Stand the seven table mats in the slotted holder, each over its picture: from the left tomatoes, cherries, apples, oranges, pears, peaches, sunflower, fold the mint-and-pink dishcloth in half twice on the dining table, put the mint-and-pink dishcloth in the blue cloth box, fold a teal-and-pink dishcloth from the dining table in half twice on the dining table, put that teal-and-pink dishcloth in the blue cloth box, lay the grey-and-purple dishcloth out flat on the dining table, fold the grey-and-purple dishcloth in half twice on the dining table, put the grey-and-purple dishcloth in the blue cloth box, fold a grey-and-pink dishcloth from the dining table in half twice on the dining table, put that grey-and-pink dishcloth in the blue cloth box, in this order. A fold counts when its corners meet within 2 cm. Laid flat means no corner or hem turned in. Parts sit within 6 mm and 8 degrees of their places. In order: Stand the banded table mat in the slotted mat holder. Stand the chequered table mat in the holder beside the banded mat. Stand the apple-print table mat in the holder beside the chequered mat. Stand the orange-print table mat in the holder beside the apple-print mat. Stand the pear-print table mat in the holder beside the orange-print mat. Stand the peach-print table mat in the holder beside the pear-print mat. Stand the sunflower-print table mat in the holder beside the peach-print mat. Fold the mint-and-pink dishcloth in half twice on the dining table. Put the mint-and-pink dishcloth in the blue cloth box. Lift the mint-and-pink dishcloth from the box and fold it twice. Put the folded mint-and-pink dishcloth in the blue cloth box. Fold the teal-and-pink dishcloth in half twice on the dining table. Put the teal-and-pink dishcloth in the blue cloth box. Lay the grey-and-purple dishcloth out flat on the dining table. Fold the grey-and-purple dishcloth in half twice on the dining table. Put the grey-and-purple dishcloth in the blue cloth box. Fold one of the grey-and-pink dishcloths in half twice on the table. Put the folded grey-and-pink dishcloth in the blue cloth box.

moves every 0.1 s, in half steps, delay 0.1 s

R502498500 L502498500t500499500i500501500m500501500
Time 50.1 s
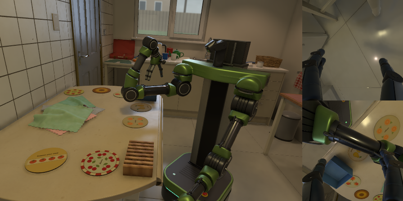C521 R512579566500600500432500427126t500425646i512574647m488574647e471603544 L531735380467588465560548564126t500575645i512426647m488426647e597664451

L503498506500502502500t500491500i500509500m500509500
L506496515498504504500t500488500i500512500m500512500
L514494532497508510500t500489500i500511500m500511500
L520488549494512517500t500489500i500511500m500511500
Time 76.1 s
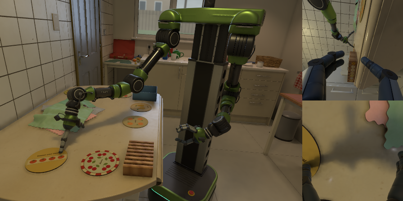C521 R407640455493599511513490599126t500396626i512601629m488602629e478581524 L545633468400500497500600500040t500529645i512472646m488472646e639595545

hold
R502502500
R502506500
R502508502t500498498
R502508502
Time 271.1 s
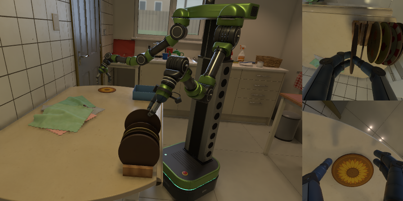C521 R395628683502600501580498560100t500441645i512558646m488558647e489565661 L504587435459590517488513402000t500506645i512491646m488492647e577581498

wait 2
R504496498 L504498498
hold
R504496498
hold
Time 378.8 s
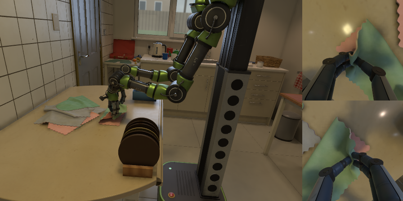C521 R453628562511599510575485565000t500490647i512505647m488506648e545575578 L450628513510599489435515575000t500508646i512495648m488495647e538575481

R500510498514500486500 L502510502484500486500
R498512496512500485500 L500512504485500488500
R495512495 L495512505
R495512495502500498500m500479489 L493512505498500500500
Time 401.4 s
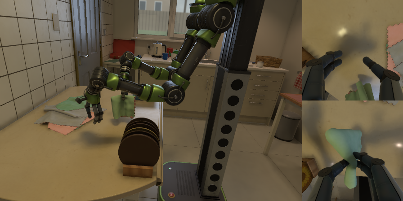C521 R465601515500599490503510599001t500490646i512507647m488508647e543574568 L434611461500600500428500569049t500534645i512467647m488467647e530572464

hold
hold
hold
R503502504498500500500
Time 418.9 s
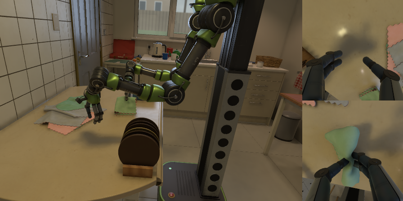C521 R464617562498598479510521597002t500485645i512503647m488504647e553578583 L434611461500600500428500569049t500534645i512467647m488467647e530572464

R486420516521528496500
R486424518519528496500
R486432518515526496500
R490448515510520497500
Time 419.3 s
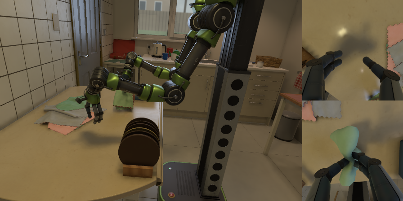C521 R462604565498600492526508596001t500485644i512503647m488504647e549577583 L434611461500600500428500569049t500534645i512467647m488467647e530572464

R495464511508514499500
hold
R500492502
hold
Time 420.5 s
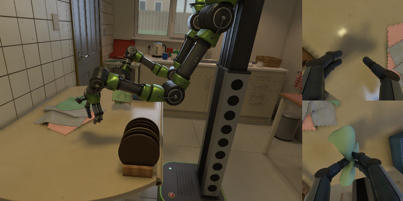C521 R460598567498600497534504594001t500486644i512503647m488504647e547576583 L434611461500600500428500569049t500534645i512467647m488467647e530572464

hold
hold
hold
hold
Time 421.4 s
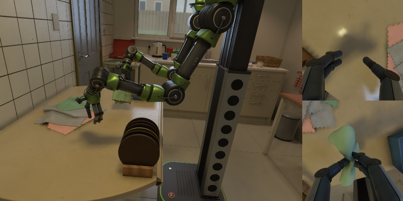C521 R460597571499600497542503591001t500486644i512503647m488504647e547576584 L434611461500600500428500569049t500534645i512467647m488467647e530572464

R492470569502538498500
R493470576502542500500
R493470578502542500500
R494474580502542500500
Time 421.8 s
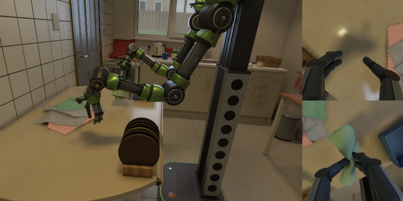C521 R458592584499600498562502579000t500486644i512503647m488504647e546576586 L434611461500600500428500569049t500534645i512467647m488467647e530572464

R494476580502542498500
R499482578502544500500
R501486579502544500500
R504492581502544502500
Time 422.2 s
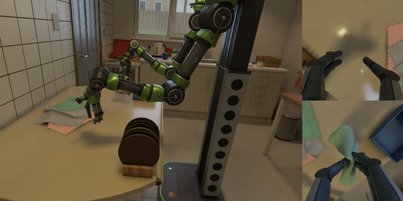C521 R457589596499600499578502563000t500486644i512503647m488504647e545575590 L434611461500600500428500569049t500534645i512467647m488467647e530572464

R506496583500542502500
R508502584500542502500
R512506582500542502500
R514512582500542504500
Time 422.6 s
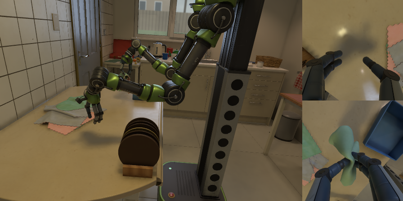C521 R458589610498600499591502542000t500486644i512503647m488504647e547575593 L434611461500600500428500569049t500534645i512467647m488467647e530572464

R516514581500540504500
R516516581499540506500
R519518579501538506500
R525520576501536508500
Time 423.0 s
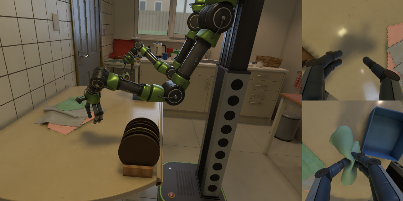C521 R461592626495600499599505516000t500486644i512503647m488504647e550576595 L434611461500600500428500569049t500534645i512467647m488467647e530572464

R532522566499534510500
R542522549499526512500
R551524530500518514500
R557524513502510516500
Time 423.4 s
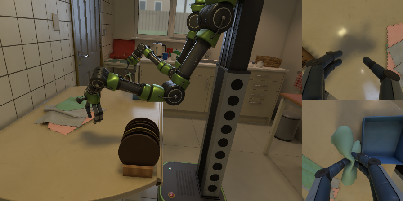C521 R466595635489599499599511500000t500486644i512502647m488504647e558578594 L434611461500600500428500569049t500534645i512467647m488467647e530572464

R558526503502504516500
R557524497500502514500
R555526497501500512500
R553526496501500512500
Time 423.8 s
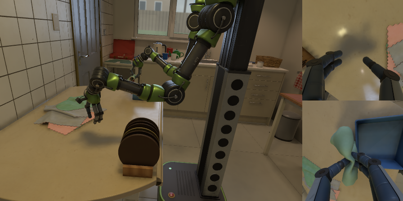C521 R475600636480598501598520498000t500486644i512502647m488504647e570581587 L434611461500600500428500569049t500534645i512467647m488467647e530572464

R553530496501500510500
R551530496499500508500
R549530496499500506500
R545530497
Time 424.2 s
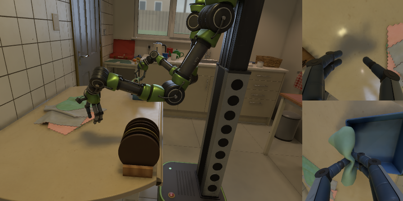C521 R485605635474597500597526498000t500486644i512502647m488504647e578581580 L434611461500600500428500569049t500534645i512467647m488467647e530572464

R543530497
R538530499
R536532498500500498500
R536532498
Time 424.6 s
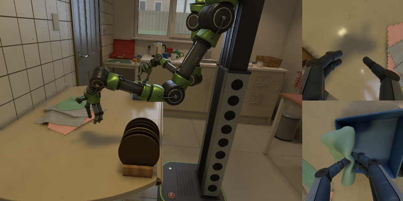C521 R490610635473596501596527498000t500486644i512502647m488504647e583581575 L434611461500600500428500569049t500534645i512467647m488467647e530572464

R535534496500500496500
R532532498501502494500
R531532498499502492500
R526530499499500492500
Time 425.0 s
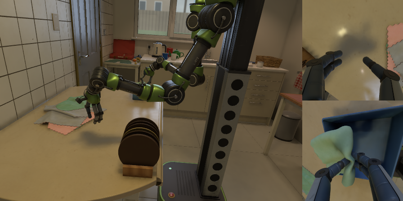C521 R497617634477597501597523497000t500486644i512502647m488504647e586580572 L434611461500600500428500569049t500534645i512467647m488467647e530572464

R524528499499500492500
R522528499501500490500
R522528499499500488500
R520530498499500488500
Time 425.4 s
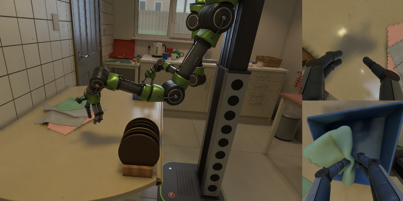C521 R500621634481598501598519498000t500486644i512502647m488504647e587580571 L434611461500600500428500569049t500534645i512467647m488467647e530572464

R520530498499500488500
R518528498499500488500
R516526498501500490500
R514522500501500492500
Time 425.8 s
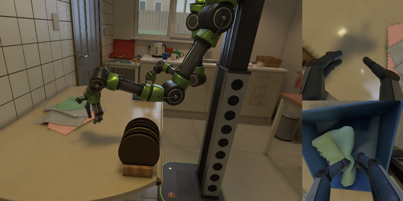C521 R503626634489599500599511498000t500486644i512502647m488504647e587580571 L434611461500600500428500569049t500534645i512467647m488467647e530572464

R514522500501502492500
R514522500499502492500
R512522499499500492500
R510520499499500492500
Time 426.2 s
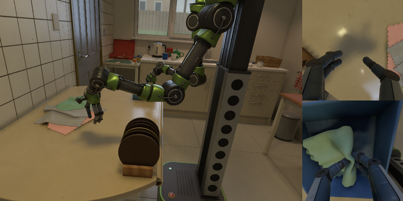C521 R506630634494600500600506497000t500487644i512503647m488504647e587580571 L434611461500600500428500569049t500534645i512467647m488467647e530572464

R510516499501500494500
R508512499500500496500
R506508499500500496500
hold
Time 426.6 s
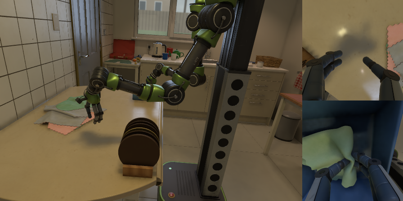C521 R507633633497600500600503498000t500487644i512503647m488504647e587580571 L434611461500600500428500569049t500534645i512467647m488467647e530572464

hold
R502500500
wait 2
R492500499500500502500t500521489i500482489m500483490
R482498500t500509496i500497495m500497496
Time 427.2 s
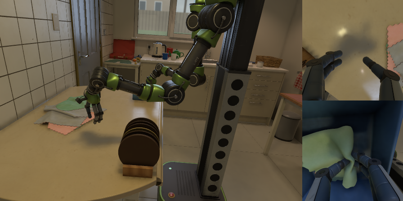C521 R507634633498600500600502498000t500487644i512503647m488504647e587580572 L434611461500600500428500569049t500534645i512467647m488467647e530572464

R478498499500500504500t500495501i500514499m500513500
R482498502500500504500t500489502i500519499m500517500
R486498500500500504500t500486502i500518499m500518500
R488496501500500504500t500491501i500512500m500511500
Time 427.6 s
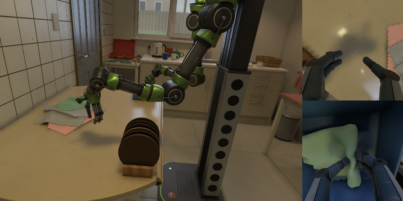C521 R504634633496600500600504498019t500481645i512517646m488517646e585580573 L434611461500600500428500569049t500534645i512467647m488467647e530572464

R492496501500500504500t500497500i500504500m500504500
R494496501502500504500
R498494500t500505499i500497500m500497500
R500490500500500502500t500512497i500492498m500491498
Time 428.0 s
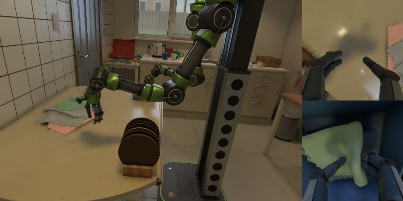C521 R502633634494600500600506498032t500475645i512524646m488524646e585580574 L434611461500600500428500569049t500534645i512467647m488467647e530572464

R500482500t500517494i500487497m500486496
R500474500t500496501i500502501m500502501
R498468500
R498464500
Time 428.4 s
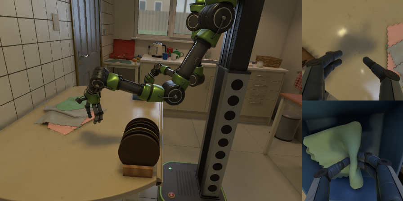C521 R501629634494600500600506498022t500480644i512520646m488519646e585580574 L434611461500600500428500569049t500534645i512467647m488467647e530572464

R498464498
R496462498i500501500m500501500
R493460495500498498500
R489454493500498496500
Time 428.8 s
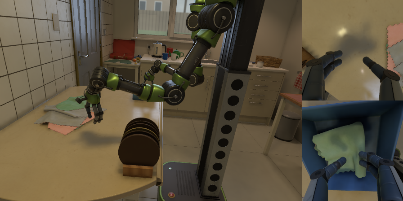C521 R501624633494600500600506498030t500476645i512523647m488523647e584580575 L434611461500600500428500569049t500534645i512467647m488467647e530572464

R483452488500496496500
R478450485501494494500
R476452481499494494500
R476452481499494494500
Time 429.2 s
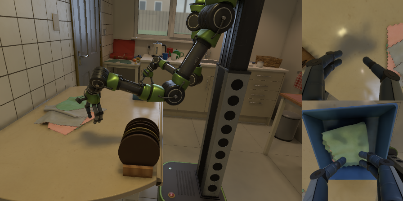C521 R497616631497600500600503500030t500476645i512523647m488523647e581581578 L434611461500600500428500569049t500534645i512467647m488467647e530572464

R482462486498494496500
R487472490
R495484495500498498500
hold
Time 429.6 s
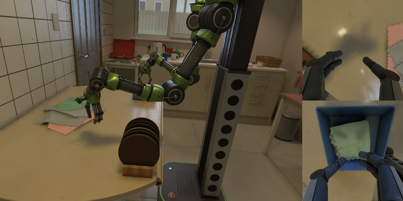C521 R494610629499600500600501503030t500476645i512523647m488523647e578581581 L434611461500600500428500569049t500534645i512467647m488467647e530572464

hold
hold
R502506498
R502514498
R503528494500498500500
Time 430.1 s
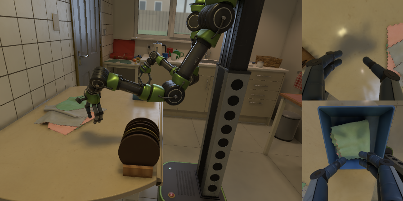C521 R494610629500600500600500503030t500476645i512523647m488523647e578581581 L434611461500600500428500569049t500534645i512467647m488467647e530572464

R501538492
R501548490
R503554492
R503554492
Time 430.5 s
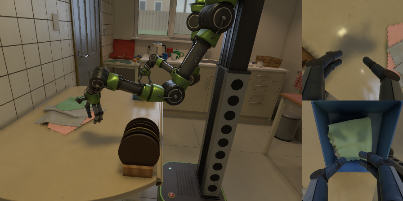C521 R494617627500600500600500504030t500476645i512523647m488523647e580581579 L434611461500600500428500569049t500534645i512467647m488467647e530572464

R503554492500498500500
R503552490
R503548492
R503540494
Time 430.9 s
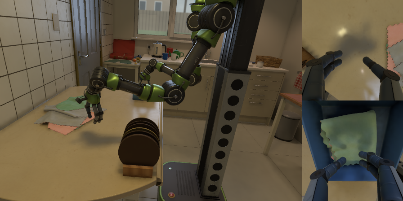C521 R494627626500600500600500505030t500476645i512523647m488523647e582581578 L434611461500600500428500569049t500534645i512467647m488467647e530572464

R502530496
R500524498
R502522498
R502520500
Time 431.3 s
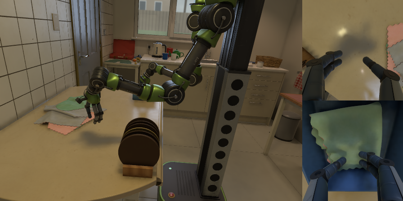C521 R494632625500600500600500505030t500476645i512523647m488523647e583581577 L434611461500600500428500569049t500534645i512467647m488467647e530572464

R502516500
R502512500
R500508500
hold
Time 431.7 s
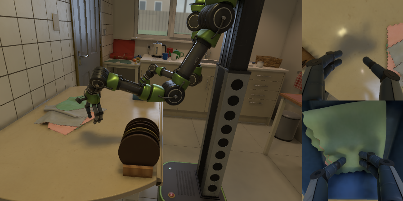C521 R494635625500600500600500505030t500476645i512523646m488523647e583581577 L434611461500600500428500569049t500534645i512467647m488467647e530572464

R502502500
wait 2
R502502500
R504502500
R506502501
R508502503500502502500t500500501
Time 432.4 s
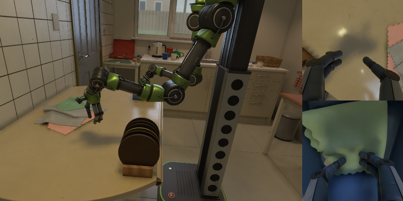C521 R494635626500600500600500505030t500476645i512522646m488522647e583581577 L434611461500600500428500569049t500534645i512467647m488467647e530572464

R509502505500504502500m500501500
R511502505500504500500i500501501
R513502506500504500500
R513502506500504500500
